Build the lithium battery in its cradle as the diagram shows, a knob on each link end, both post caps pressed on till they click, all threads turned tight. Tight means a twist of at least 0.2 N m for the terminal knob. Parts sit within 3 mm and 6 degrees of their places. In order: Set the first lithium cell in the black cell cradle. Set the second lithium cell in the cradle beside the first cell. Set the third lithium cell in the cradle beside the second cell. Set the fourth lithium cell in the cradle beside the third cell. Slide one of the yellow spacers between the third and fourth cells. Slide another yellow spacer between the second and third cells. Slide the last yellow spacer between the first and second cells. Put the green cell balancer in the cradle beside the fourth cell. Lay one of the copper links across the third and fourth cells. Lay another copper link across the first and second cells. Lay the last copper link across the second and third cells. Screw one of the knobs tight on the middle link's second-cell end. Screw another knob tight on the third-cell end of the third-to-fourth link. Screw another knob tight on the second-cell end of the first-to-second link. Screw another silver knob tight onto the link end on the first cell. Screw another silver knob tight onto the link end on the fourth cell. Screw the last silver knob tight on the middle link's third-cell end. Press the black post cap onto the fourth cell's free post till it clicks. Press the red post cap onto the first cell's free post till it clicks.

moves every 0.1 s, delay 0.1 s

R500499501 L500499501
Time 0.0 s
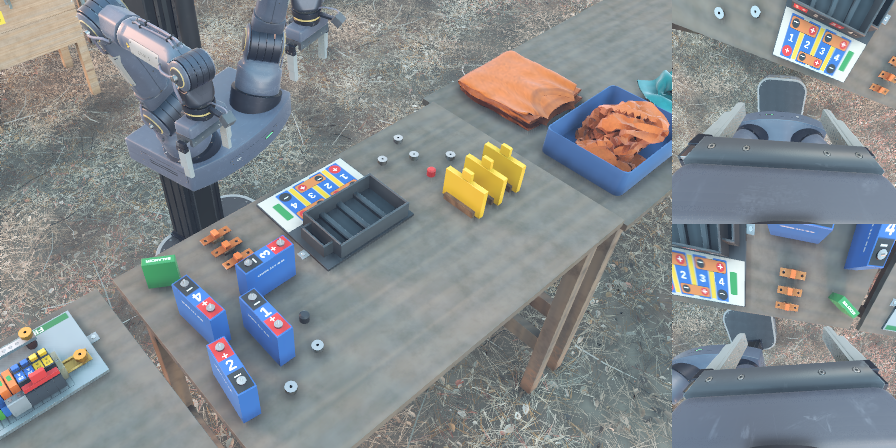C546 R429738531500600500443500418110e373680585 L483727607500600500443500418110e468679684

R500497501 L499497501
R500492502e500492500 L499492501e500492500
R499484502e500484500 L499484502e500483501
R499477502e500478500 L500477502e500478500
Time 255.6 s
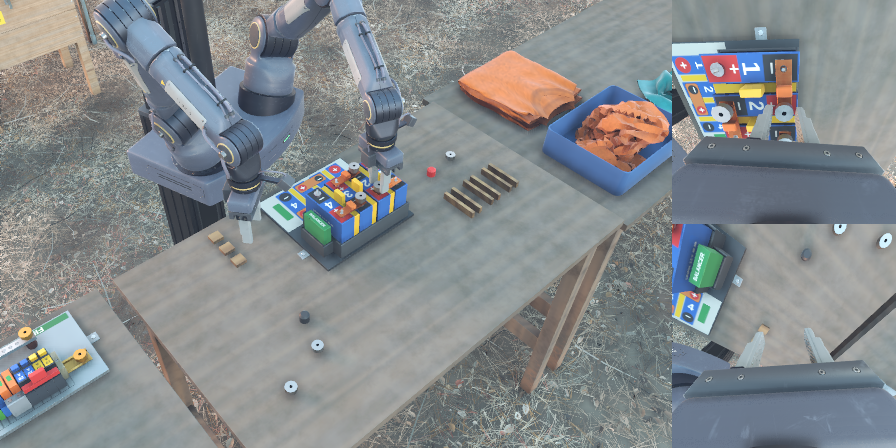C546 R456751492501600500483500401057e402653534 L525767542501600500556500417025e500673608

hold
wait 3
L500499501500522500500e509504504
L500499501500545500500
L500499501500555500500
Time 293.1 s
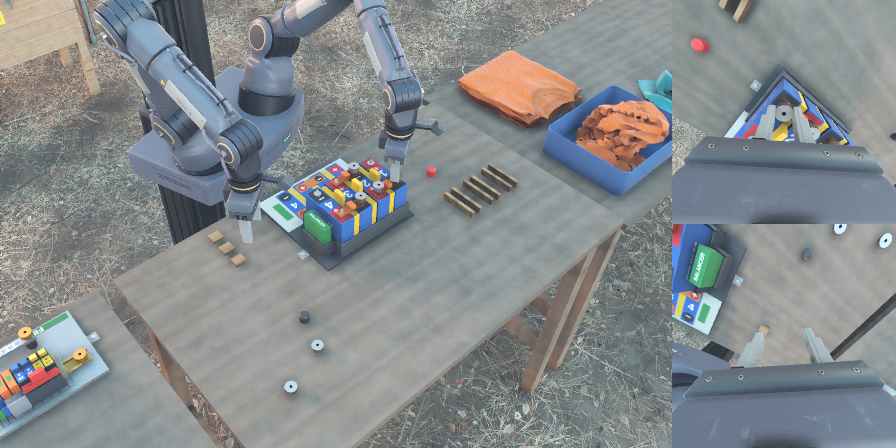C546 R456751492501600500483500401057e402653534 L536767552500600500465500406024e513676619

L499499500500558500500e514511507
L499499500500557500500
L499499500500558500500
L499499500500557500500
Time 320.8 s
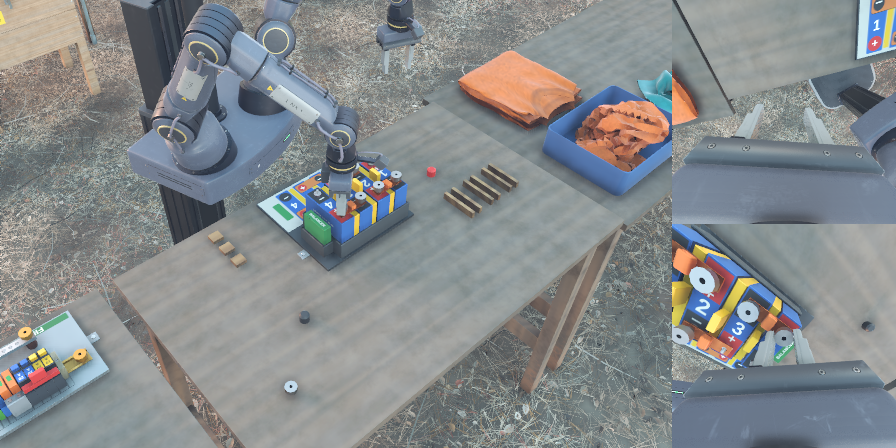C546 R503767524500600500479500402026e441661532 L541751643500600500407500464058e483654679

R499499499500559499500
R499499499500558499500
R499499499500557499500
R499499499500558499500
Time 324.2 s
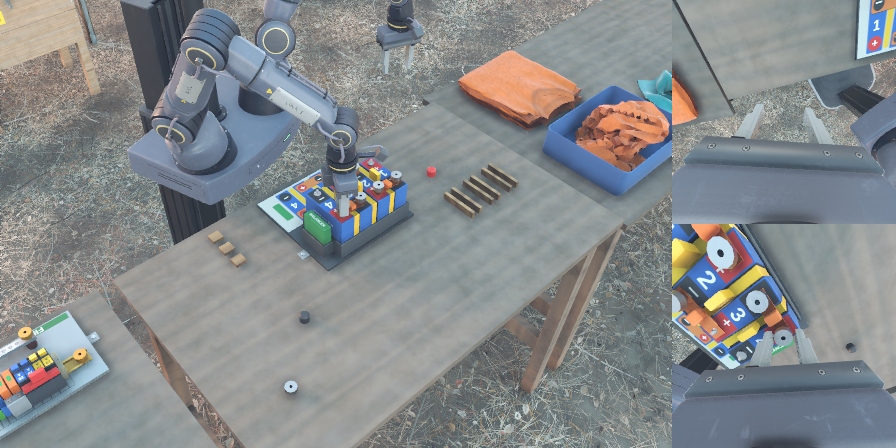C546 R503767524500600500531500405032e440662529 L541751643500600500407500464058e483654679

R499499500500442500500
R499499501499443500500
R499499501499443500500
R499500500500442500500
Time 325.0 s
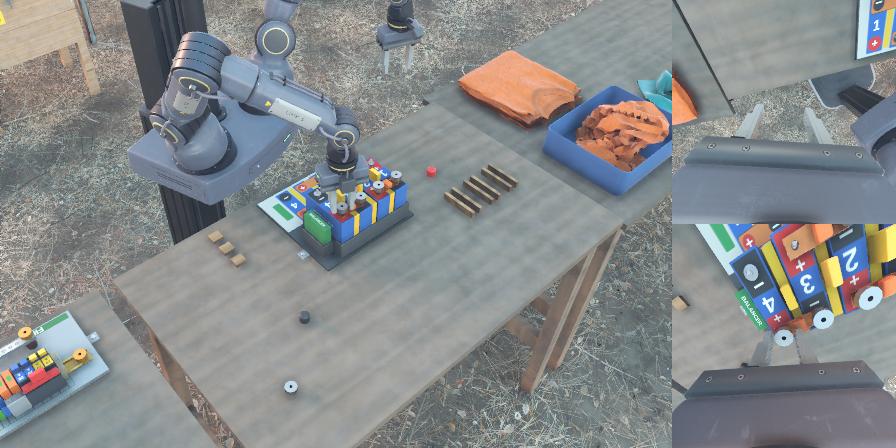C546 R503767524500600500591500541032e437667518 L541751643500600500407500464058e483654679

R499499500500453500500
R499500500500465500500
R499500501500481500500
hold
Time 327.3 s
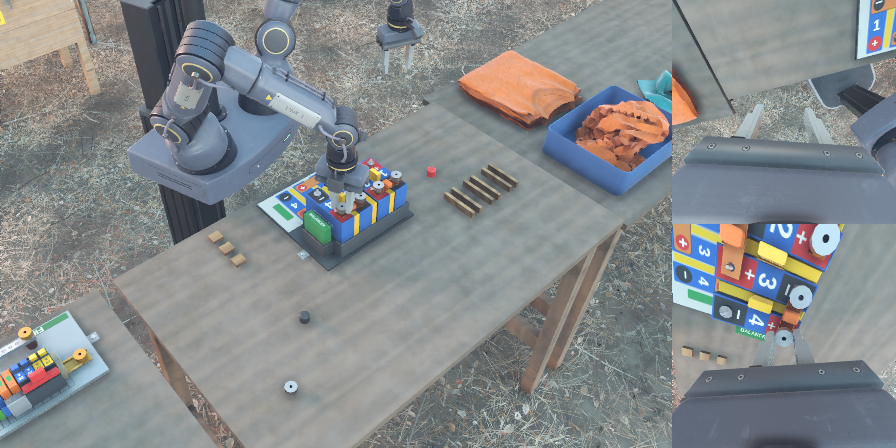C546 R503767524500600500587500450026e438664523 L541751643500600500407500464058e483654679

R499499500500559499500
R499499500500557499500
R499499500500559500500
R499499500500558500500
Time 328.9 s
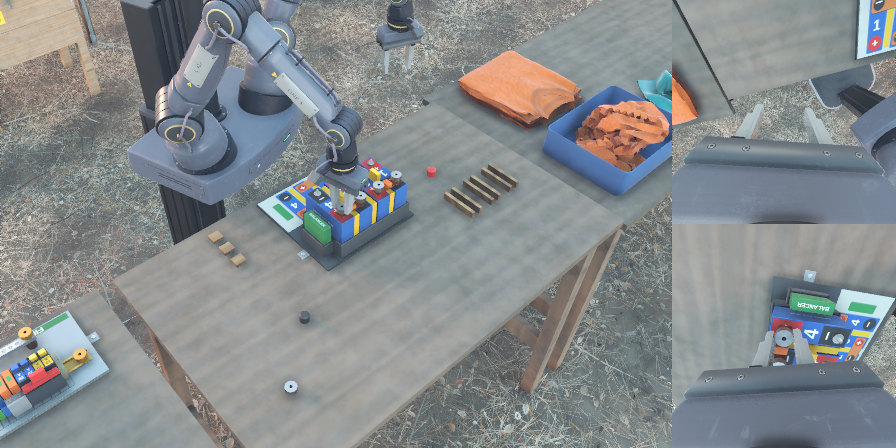C546 R503767524500600500424500565025e449658549 L541751643500600500407500464058e483654679

R499498499499519500506
hold
hold
hold
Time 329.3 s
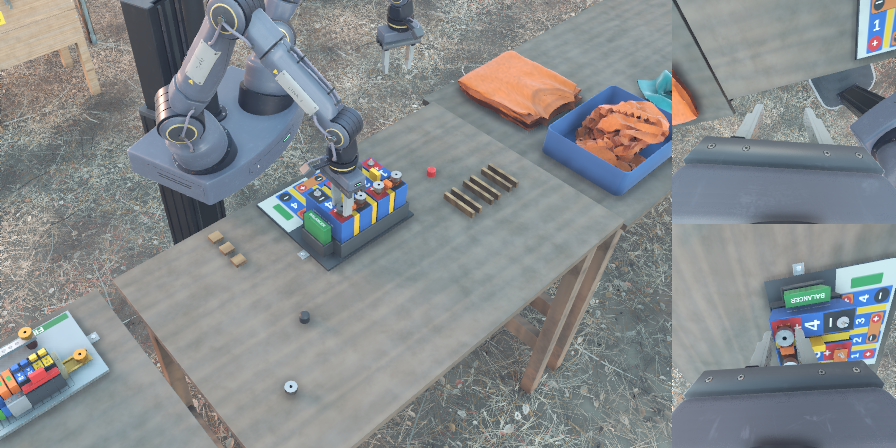C546 R503767523500600499441501581031e450659553 L541751643500600500407500464058e483654679

hold
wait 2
R499500501500477500500
R499500501500453500500
R498500500500443500500
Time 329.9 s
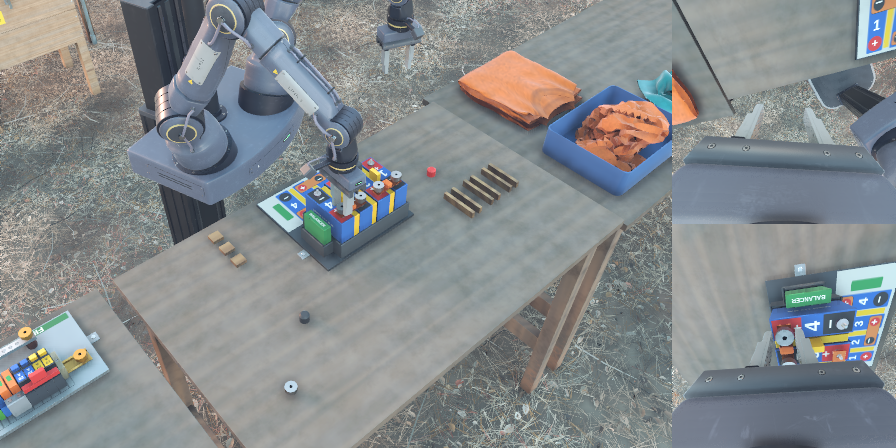C546 R503767524500600499432501573031e449658551 L541751643500600500407500464058e483654679

R498500499500442500500
R499499500500442500500
R499499500500442500500
R499499500500442500500
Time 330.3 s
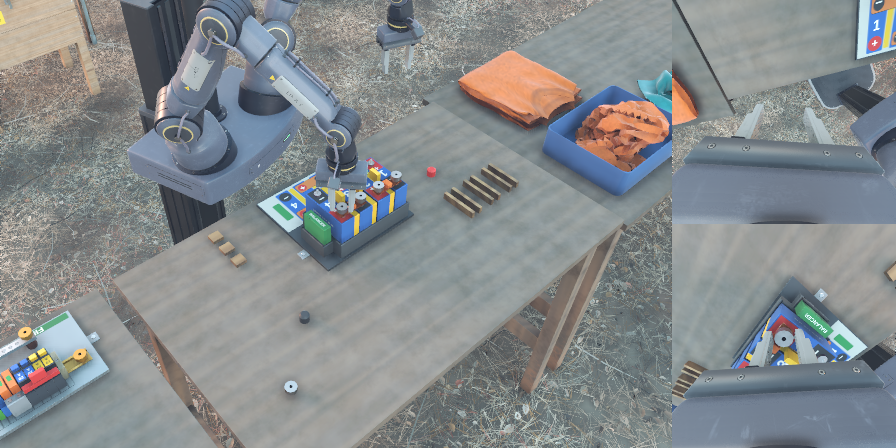C546 R503767524500600500400500499031e446658543 L541751643500600500407500464058e483654679

R499499500500442501500
R499500500499442501500
R499500500500441500500
R499499500500443500500
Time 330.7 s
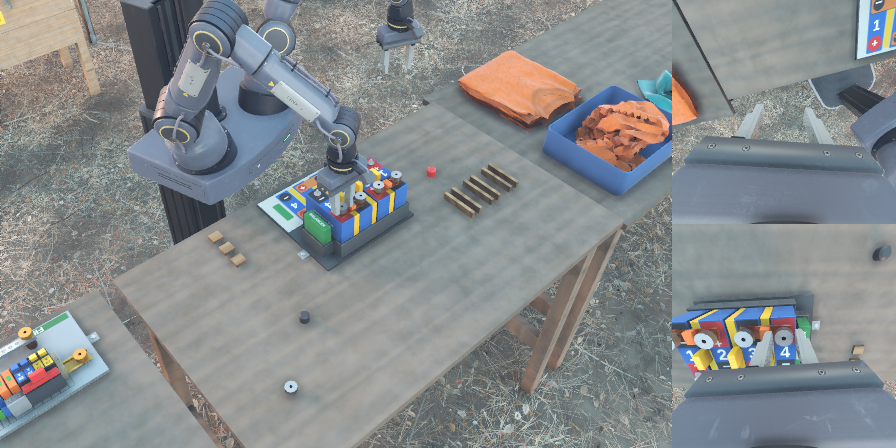C546 R503767524500600499434499425031e443660536 L541751643500600500407500464058e483654679

R499499500500442500500
R499499500500443500500
R499500500500442500500
R499500500500442500500
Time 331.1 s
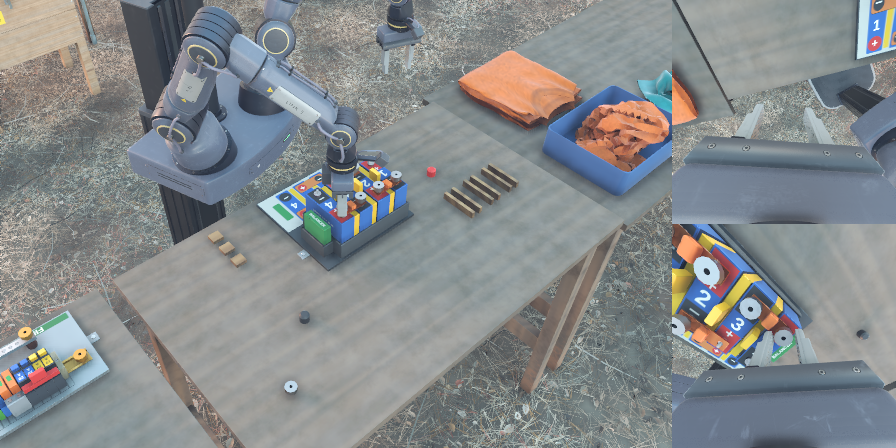C546 R503767524500600500511500401031e441661530 L541751643500600500407500464058e483654679

R498500501499443500500
R499499500499443500500
R499499500500442500500
R499500500500443500500
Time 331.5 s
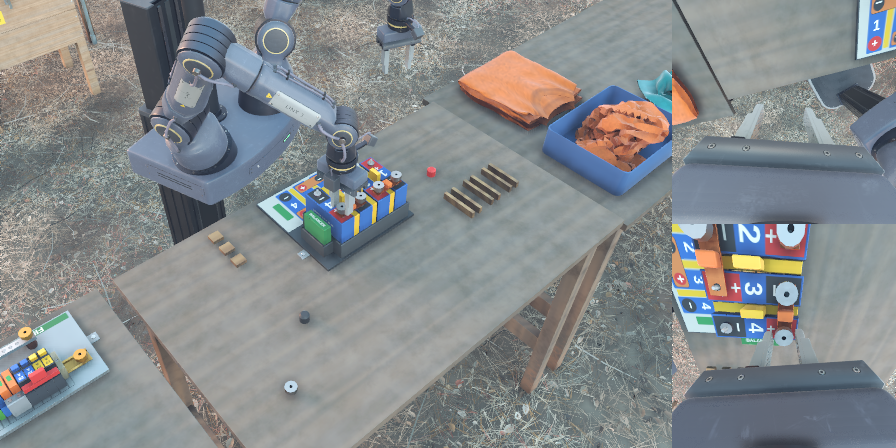C546 R503767524500600499582499442031e439664524 L541751643500600500407500464058e483654679

R499500501500441500500
R499499501500441500500
R499499500500442500500
R499499500500442500500
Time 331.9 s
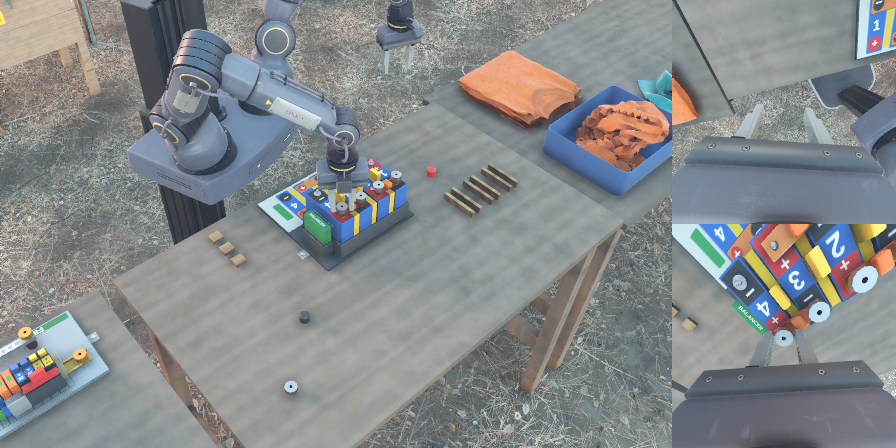C546 R503767524500600500598500521031e437667519 L541751643500600500407500464058e483654679

R499500500500445500500
R499500500500454500500
R499499500500466500500
R499499501500481499500
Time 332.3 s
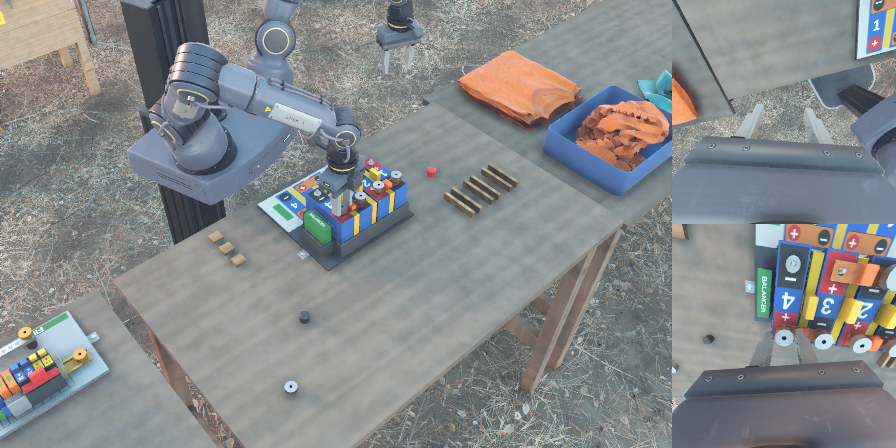C546 R503767523500600500556500583031e436670514 L541751643500600500407500464058e483654679

R499500501500493499500
hold
R499499500500500500468
hold
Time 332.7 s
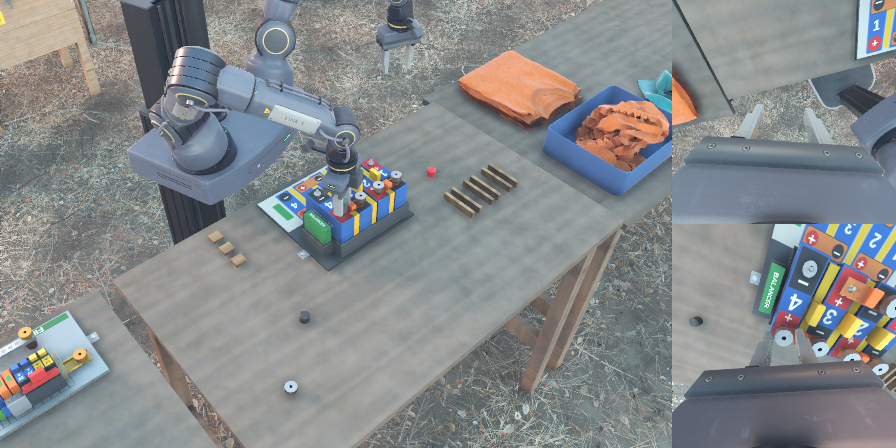C546 R503767524501600500540500592031e435670513 L541751643500600500407500464058e483654679

hold
hold
hold
hold
R499500500500523500500
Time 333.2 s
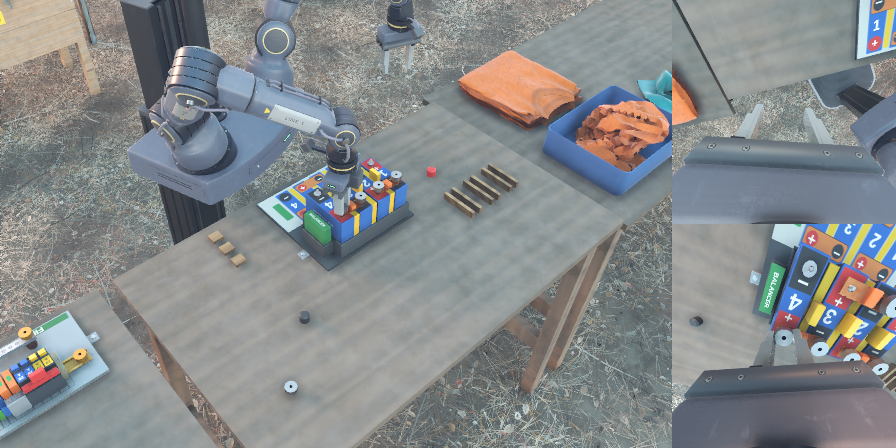C546 R503767524501600500540500592024e435670513 L541751643500600500407500464058e483654679

R499500500500547500500
R499500500500557500500
R499499500500558500500
R499499500500557500500
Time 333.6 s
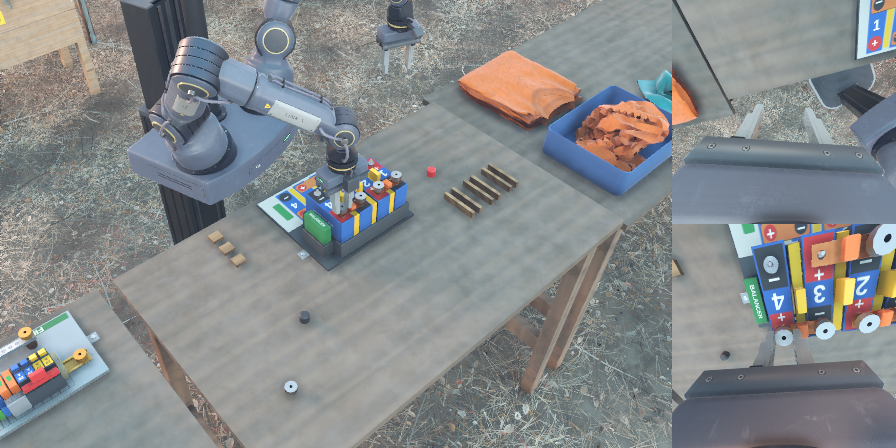C546 R503767524500600500586500550024e436668516 L541751643500600500407500464058e483654679

R499499500500559500500
R499499500500558500500
R499499500501558500500
R499499500501557499500
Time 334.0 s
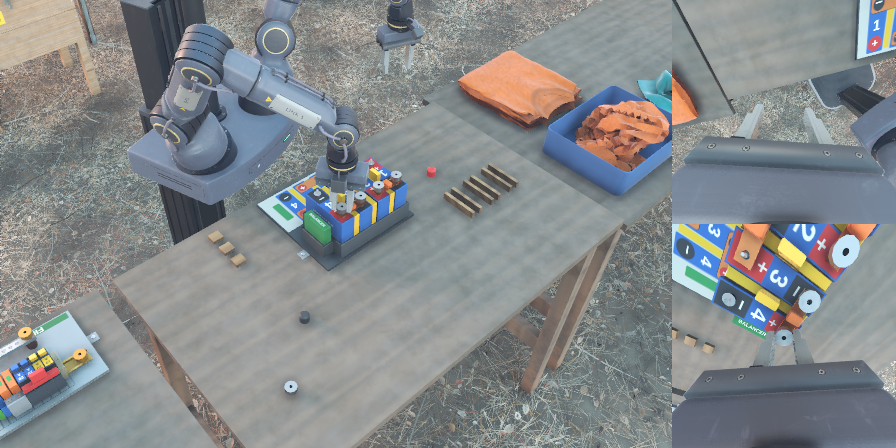C546 R503767524500600500595500469024e438665522 L541751643500600500407500464058e483654679

R499499500500557499500
R499499500500559500500
R499499500500558500500
R499499500500557500500
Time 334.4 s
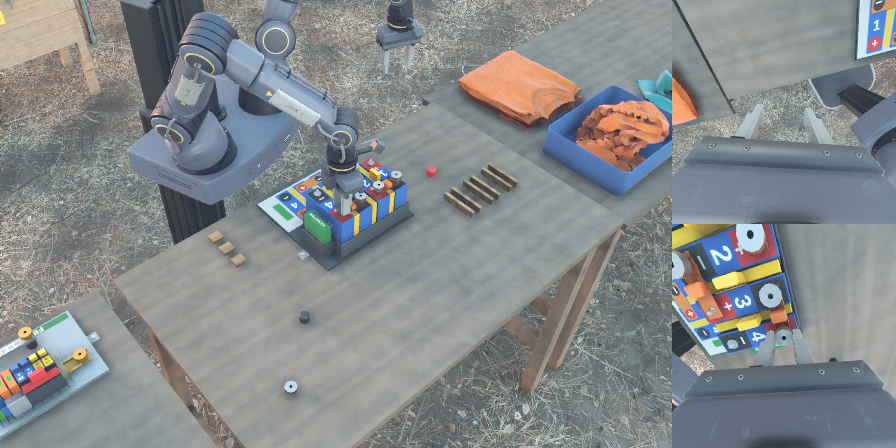C546 R503767524500600500540500408024e440662527 L541751643500600500407500464058e483654679

R499499500500557500500
R499499500500559500500
R499499500500558500500
R499499499500559499500
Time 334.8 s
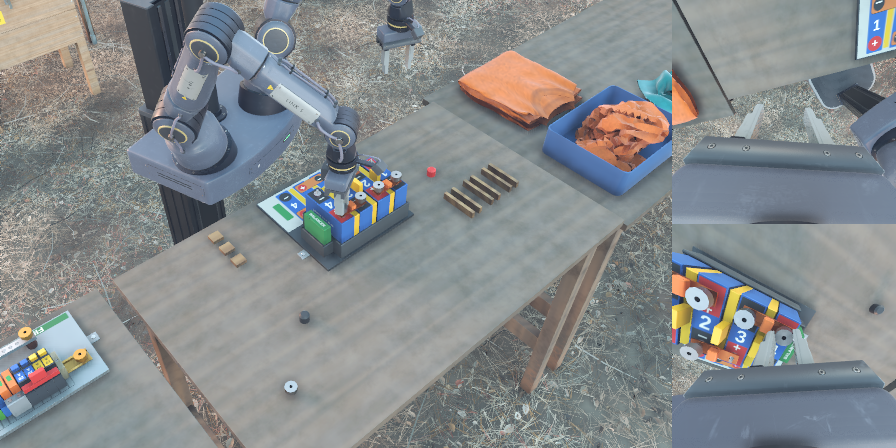C546 R503767524500600500460500408024e442660533 L541751643500600500407500464058e483654679

R499499499500559499500
R499499499500558499500
R499499499500557499500
R499499499500557499500
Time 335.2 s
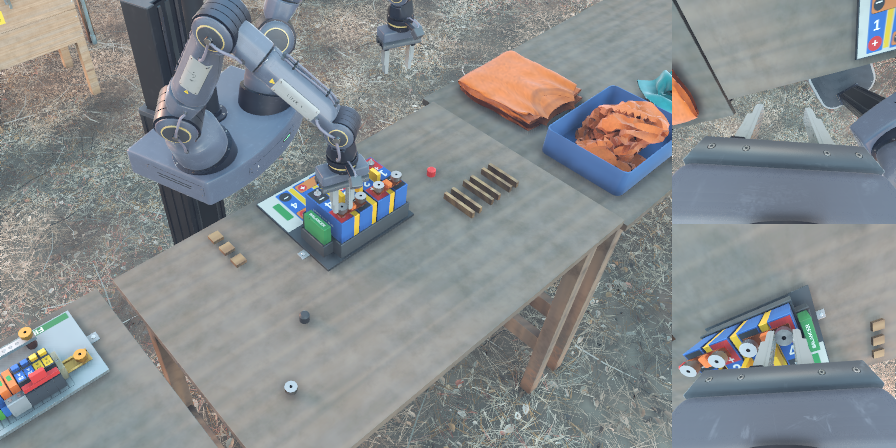C546 R503767524500600500402500480024e445659541 L541751643500600500407500464058e483654679

R499499499500557499500
R499499499500558499500
R499499499500555499500
R499499499500547499500
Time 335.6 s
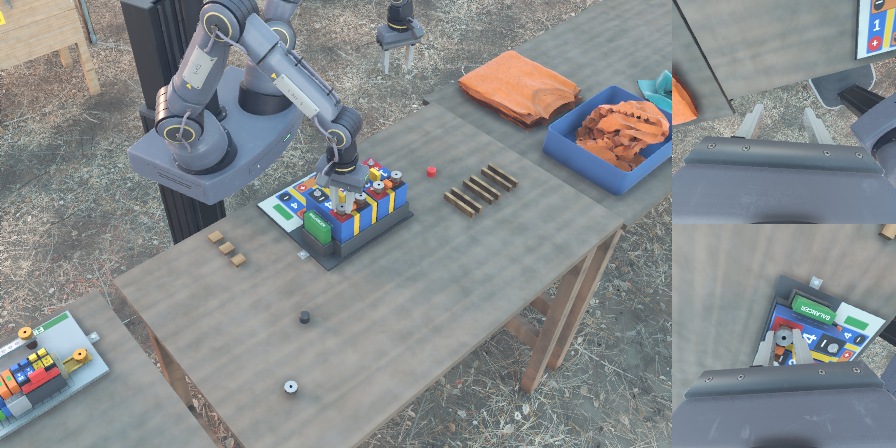C546 R503767524500600500413500550024e447658547 L541751643500600500407500464058e483654679

R499499499500534500510
R499499499500518500508
hold
hold
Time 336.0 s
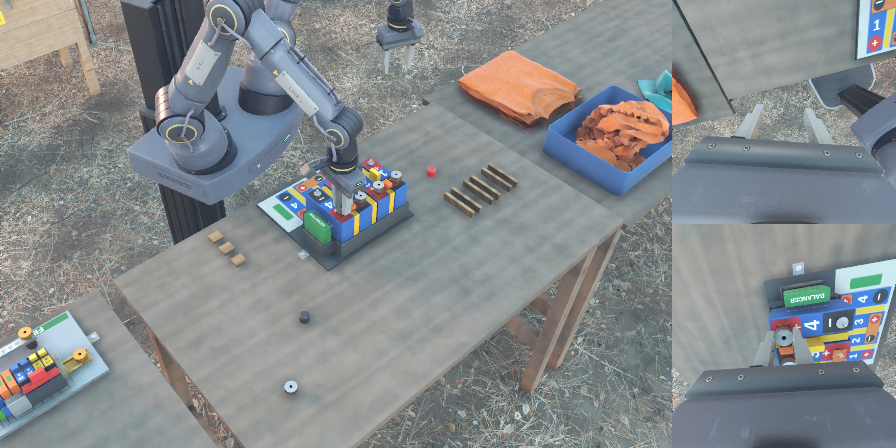C546 R503767524500600500441500581031e450659552 L541751643500600500407500464058e483654679

R498499500500500500500
hold
hold
hold
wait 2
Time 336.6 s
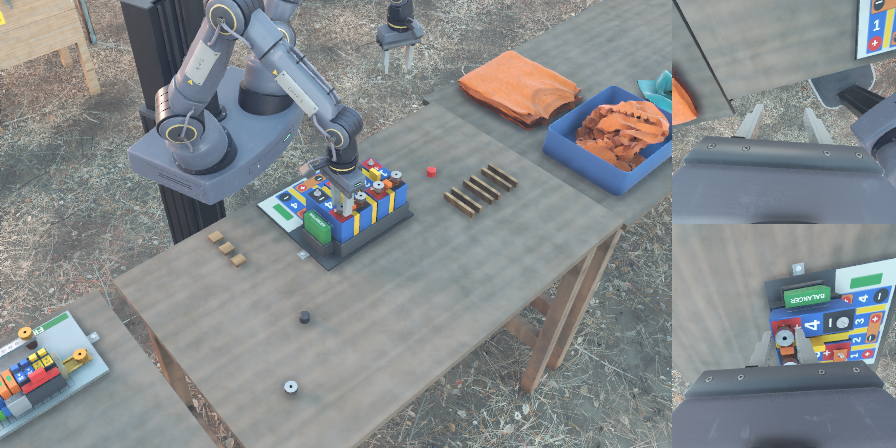C546 R503767524500600500441500581032e450658552 L541751643500600500407500464058e483654679

R499500500500477500500
R499500500500454500500
R499499500500444500500
R499499500500445500500
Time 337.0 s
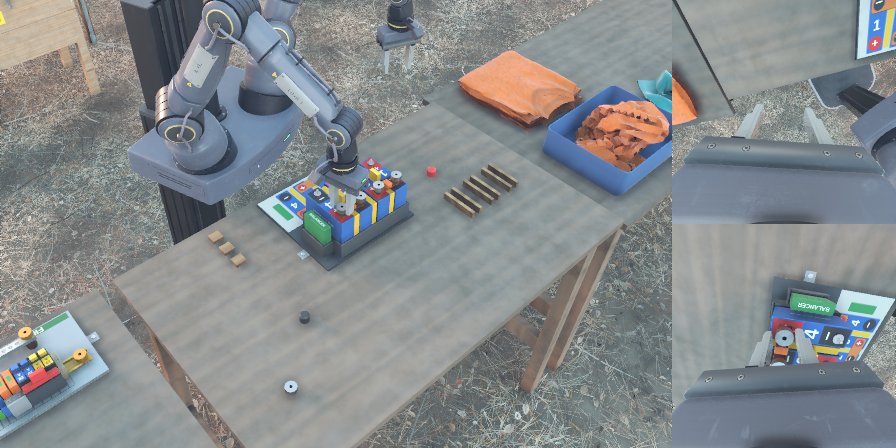C546 R503767524500600500413500550032e448658549 L541751643500600500407500464058e483654679

R499499500500443500500
R499500500500443500500
R499499500500443500500
R498499500500443500500
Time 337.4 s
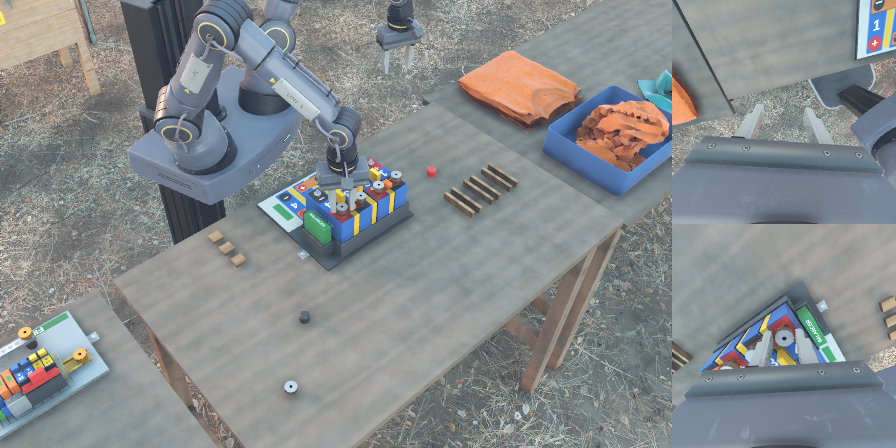C546 R503767524500600500404500471032e445659541 L541751643500600500407500464058e483654679

R499499500500444500500
R499500500500445500500
R499500500500445500500
R498500501500443500500
